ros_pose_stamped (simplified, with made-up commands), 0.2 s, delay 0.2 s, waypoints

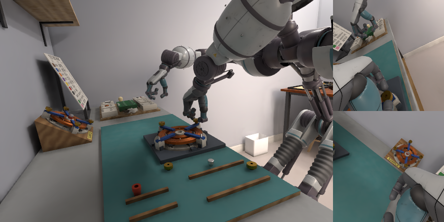R 640 -386 122, 0 1 -100, 99 16 0, 17, tips 24 32 133, 26 85 135, 9 55 92. L 585 -37 70, -1 0 -100, -21 98 0, 13, tips 24 -34 133, 26 -82 135, 9 -54 92. Base. Camera 923 626 313, -30 -92 -25, -94 33 -9
right_pose: {position: {x: 0.6404, y: -0.3865, z: 0.1215}, orientation: {x: -0.648, y: -0.762, z: -0.002, w: 0.003}}
right_gripper: {position: 0.0174}
right_thumb: {thumb_x: 0.0238, thumb_y: 0.0319, thumb_z: 0.1331}
right_index: {index_x: 0.0257, index_y: 0.0846, index_z: 0.1348}
right_middle: {middle_x: 0.0088, middle_y: 0.0548, middle_z: 0.0924}
left_pose: {position: {x: 0.5850, y: -0.0372, z: 0.0695}, orientation: {x: 0.106, y: -0.994, z: -0.001, w: 0.004}}
left_gripper: {position: 0.0134}
left_thumb: {thumb_x: 0.0238, thumb_y: -0.0342, thumb_z: 0.1330}
left_index: {index_x: 0.0257, index_y: -0.0818, index_z: 0.1351}
left_middle: {middle_x: 0.0088, middle_y: -0.0542, middle_z: 0.0925}
base: {forward: 0.0000, left: 0.0000, turn_left: 0.000}

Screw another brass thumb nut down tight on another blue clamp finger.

right_pose: {position: {x: 0.6413, y: -0.3860, z: 0.1216}, orientation: {x: -0.650, y: -0.760, z: -0.002, w: 0.002}}
right_gripper: {position: 0.0181}
right_thumb: {thumb_x: 0.0231, thumb_y: 0.0315, thumb_z: 0.1332}
right_index: {index_x: 0.0254, index_y: 0.0841, index_z: 0.1348}
right_middle: {middle_x: 0.0088, middle_y: 0.0548, middle_z: 0.0918}
left_pose: {position: {x: 0.5850, y: -0.0363, z: 0.0687}, orientation: {x: 0.163, y: -0.987, z: -0.003, w: 0.001}}
left_gripper: {position: 0.0140}
left_thumb: {thumb_x: 0.0238, thumb_y: -0.0344, thumb_z: 0.1329}
left_index: {index_x: 0.0258, index_y: -0.0812, index_z: 0.1359}
left_middle: {middle_x: 0.0088, middle_y: -0.0543, middle_z: 0.0926}
base: {forward: -0.0003, left: 0.0001, turn_left: 0.000}
